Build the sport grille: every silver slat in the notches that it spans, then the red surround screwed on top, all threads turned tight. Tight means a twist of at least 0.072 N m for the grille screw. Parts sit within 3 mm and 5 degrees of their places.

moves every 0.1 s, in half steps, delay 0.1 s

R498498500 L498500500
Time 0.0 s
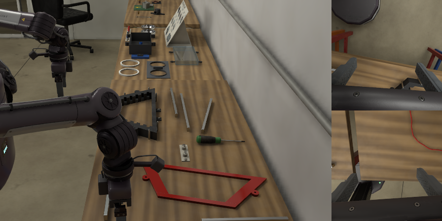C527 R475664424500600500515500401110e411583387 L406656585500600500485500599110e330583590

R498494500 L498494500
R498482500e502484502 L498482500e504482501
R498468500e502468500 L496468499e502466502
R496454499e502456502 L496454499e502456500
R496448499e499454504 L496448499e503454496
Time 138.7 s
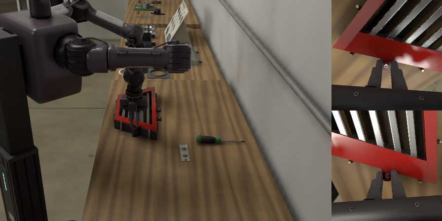C527 R472703608500600500600500501015e510608552 L469703703500600500431500428015e402600692

R498500500500392500500 L496498497500390500500
R498500500500390500500e498488508 L498500500500390500500
R498498500502390500500 L498498500502392500500
R496498499500390500500e499484506 L496498499500392500500e502522500
R500498500500392500500 L498498500500392500500e507504495
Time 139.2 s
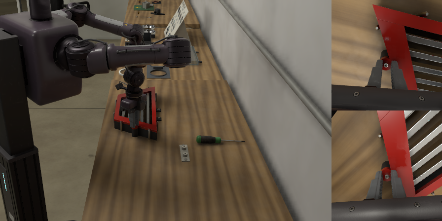C527 R472703608500600500550500587015e510604553 L469703703500600500527500404015e400608694

R498500500500392500500 L498500500500392500500e509498494
R498500498500390500500 L498498498500390500500
R498498498500390500500 L498498498500390500500e505504495
R498498500500392500500e496480511 L496500499502392500500e509496494
R498498500502392500500 L496498497502392500500e509502498
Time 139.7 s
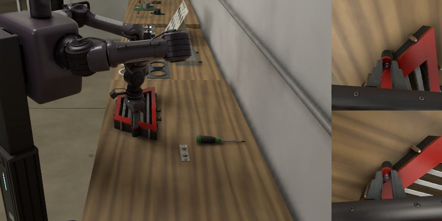C527 R472703608500600500450500587015e509599555 L469703703500600500597500475015e400608694

R498498500502390500500 L496498497500390500500e507504497
R498498498500390500500 L498500500500390500500e509506496
R498500498500392500500 L498498500500392500500e507502495
R498500500500392500500e502502500 L498498500500392500500e507502495
R498498500500390500500 L498498500500390500500e505506495
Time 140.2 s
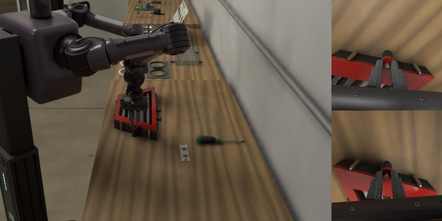C527 R472703608500600500400500501015e508594557 L469703703500600500571500571015e400608694

R498498498500390500500 L496500497500390500500e505504497
R498498500502390500500e500508498 L496498497500390500500e505504497
R498498500500392500500 L496498497500392500500e507504497
R498500498500392500500 L498498500500392500500e505502495
R498500500500392500500e502508498 L498500500500392500500e507506495
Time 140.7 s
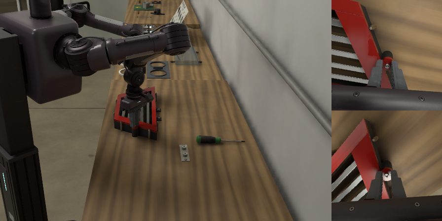C527 R472703608500600500448500414015e508594557 L469703703500600500475500597015e399608694

R498498500500396500485 L498498498500396500485
R498498498500422500500 L496498497500420500500
R498498498500450500500 L496500499500450500500
R498500500500476500500 L496498499500478500500
R498500500 L498498498
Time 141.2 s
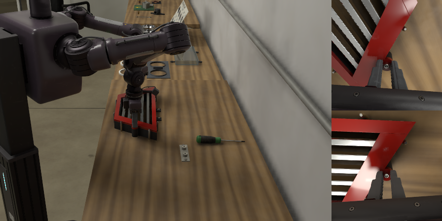C527 R472703608500600500518500402009e508593558 L469703704500600500417500556011e399611694

hold
L496498497500500500500
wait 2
R498500500500546500500 L498498498500546500500e514480493
R498500500500592498500 L498498498500592500500e518466491
R498500500500608498500 L498498498500608500500
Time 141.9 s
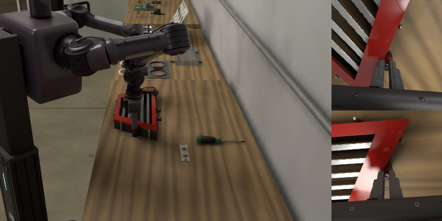C527 R472703608500600499495499400008e508594557 L469703703500600500432500573008e399609694

R498500500502610500500 L498498498500610500500
R498500500502610500500 L498498498500610500500
R498500500500608500500 L498498498500608500500
R498500498500608500500e504512493 L498498498500608500500
R498500498500610500500 L497498495500610500500
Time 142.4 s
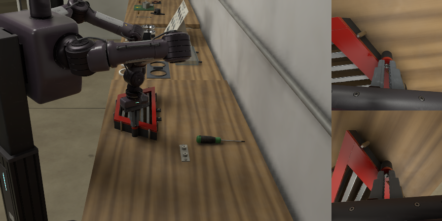C527 R472703608500600500412500453008e509600555 L469703704500600500528500596008e401603693

R496500497500610500500 L497498495500610500500e510492492
R496500497500608500500 L497498495498608500500e505504497
R496500497500608500500 L497498495498608500500e507504495
R496500497500610500500 L497498495500610500500e509504494
R496500497500610500500 L497498495500610500500e504508499
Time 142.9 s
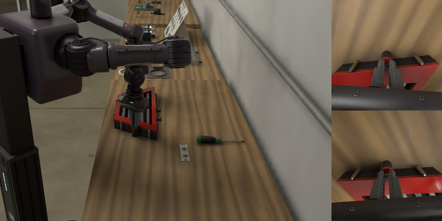C527 R472703608500600500415500553008e510604553 L469703704500600500597500524008e402599692

R496500499500610500500 L497498495500610500500e504508499
R496500499500610500500 L495498495498610500500e509506494
R496500499500608500500e502510500 L495498495498608500500e507502495
R496500499500608500500e499492506 L495498495500608500500e509506494
R496498499500610500500 L495498495500610500500e509508494
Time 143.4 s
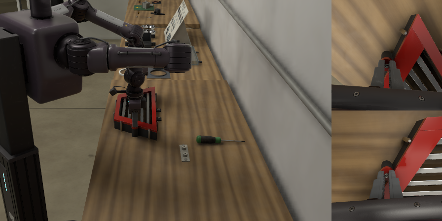C527 R472703608500600500502500600008e510607551 L469703704500600500570500428008e402599692

R496498499500610500500 L495498495500610502500e507504495
R496498499500608500500e502506502 L495498495500608502500e507502495
R496498499500608500500e497490505 L495498495500608500500e504506499
R496498499500610500500 L495498497500610500500e504506499
R496498501500610500500 L495498497500610502500e509502494
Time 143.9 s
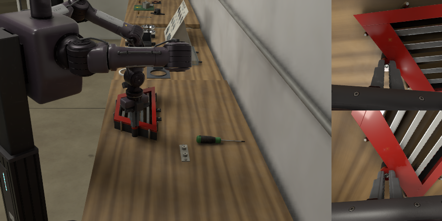C527 R472703608500600500588500548008e510607552 L469703704500600501473501404008e402599692

R496498501500608500500e500506500 L495498497500608502500e509506494
R496498501502608500500e499492506 L495498497500608500500
R496498501502604500510 L495498497500604500510
R498498500500580500507e502506500 L495498497500578500507
R498498500500548500500 L494498499500548502500
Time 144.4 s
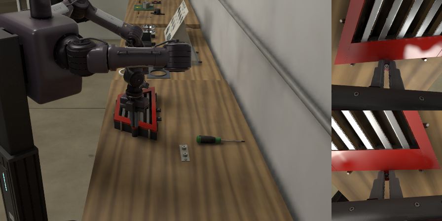C527 R472703608500600500588500453008e510607552 L469703703501600501405501470008e402597691

R498498500500522500500 L496498499500524502500
L496498499500506500500
R498500500500502500500
hold
hold
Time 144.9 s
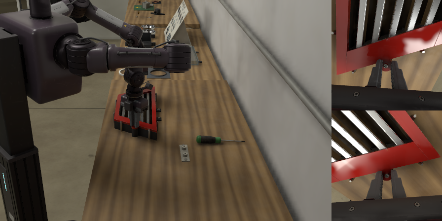C527 R472703608500600500580500439015e510608552 L469703703500600500401500485015e403595690

hold
R498498500500452500500 L498498500500454500500
R498498500500406500500e500484508 L498498500500408500500
R498498500500392500500 L498500500500392500500
R498500500502392500500 L498500500500392500500
R498500498502392500500e496486507 L496500499500390500500
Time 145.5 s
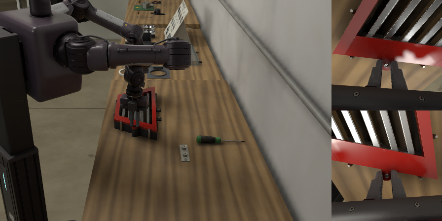C527 R472703608500600500600500491015e510605553 L469703703500600500424500435015e402598691

R498498498500392498500 L496498499502390500500
R496498499500390500500 L496498499500392500500
R498498502500390500500e498486510 L498498500500392500500
R498500500500390500500 L498500498500390500500
R498500498500390500500e498480510 L498498498500392500500e505510497
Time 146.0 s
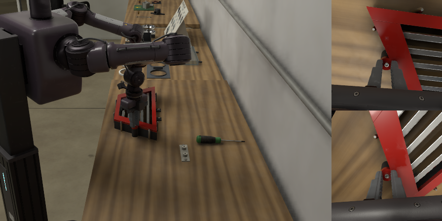C527 R472703608500600500558500581015e509601554 L469703704500600500517500401015e400607694

R498500498500392500500 L496498499500392500500e507502497
R498498500500392500500 L496498497502392500500e507502495
R498498500500390500500 L498500498500390500500e507498493
R498498500500390500500 L498500500500390500500
R498498500502392500500 L498498500500390500500e507506497
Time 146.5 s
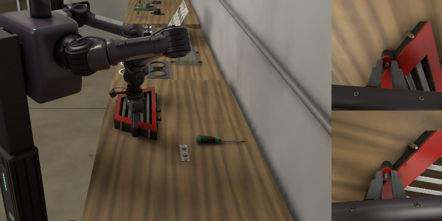C527 R472703608500600500459500591015e508596557 L469703703500600500594500465015e400608694

R498498498502392500500e501500496 L496498499500392500500e505498497
R496500497500390500500 L496498497500392500500e505502497
R498500498500392500500 L498498498500392500500e509504498
R498498500500392500500e500502502 L498498500500390500500e507504495
R498498500500390500500e502512498 L498498500500390500500e505504497
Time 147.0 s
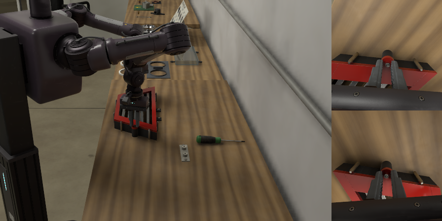C527 R472703608500600500401500511015e508593558 L469703703500600500578500563015e399608694

R498498500500390500500 L498498498500392500500e505504495
R498500500500392500500e499500504 L498500498500392500500e509502494
R498500498500392500500e502508498 L496500497500390500500e505502497
R498498498500390500500 L496498497500390500500e507502497
R498498500500390500500 L496498499500390500500e505506497
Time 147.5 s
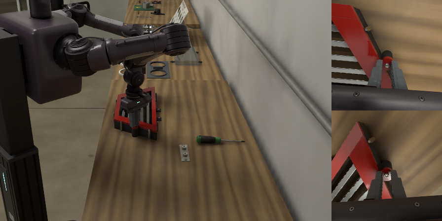C527 R472703608500600500440500420015e508594557 L469703703500600500485500599015e399608694

R498498500500396500485 L498498500500396500485
R498498500500422500500 L496500499500422500500
R498500498500452500500 L496500499500452500500
R500500498500476500500 L498498498500478500500
L498498498500494500500
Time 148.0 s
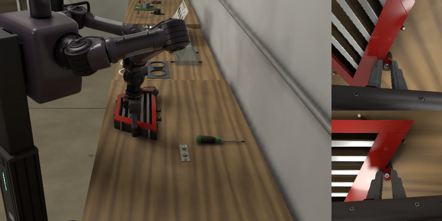C527 R472703608500600500516500401015e507591559 L469703704500600500418500557015e399611694

R498498500
hold
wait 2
R498498500500544500500 L496498497500542500500
R498498500500586500500 L496498497500584500500e511480494
R498498500500598498500 L496498497500600500500
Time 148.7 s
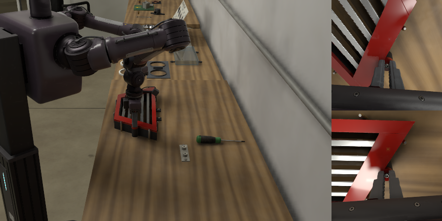C527 R472703608500600499506499400008e507592559 L469703704500600500424500565008e399611694

R498498500500600498500e506516493 L496498497500600500500
R498498500502600500500 L496498497500600500500
R498498500502600500500 L496498497500600500500
R498498500500600500500e503514495 L496498497500602500500e515478489
R498498498500600500500 L497498495500602500500
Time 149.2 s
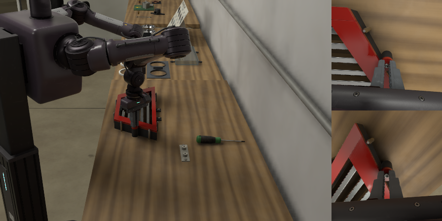C527 R472703608500600500422500437008e509597556 L469703704500600500509500600008e400604693

R498498498500602500500 L497498495500600500500
R496498497500602500500 L497498495500600500500
R496498497500600500500e502512500 L497498495500600500500e507500493
R496498497500600500500 L497498495500602500500e507506495
R496498499500600500500 L497498495500600500500e507510497
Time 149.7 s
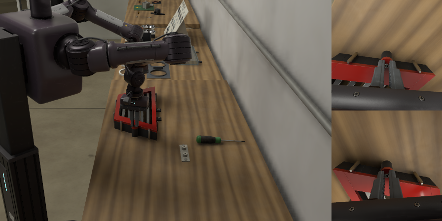C527 R472703608500600500404500528008e509601554 L469703704500600500587500550008e402599692

R496498499500600500500 L497498495500600500500e507510497
R496498499500600500500 L497498495498600500500e509508494
R496498499500602500500 L495498495498602500500
R496498499500602500500 L495498495500602500500e509504494
R496498499500600500500 L495498495500600500500e507512497
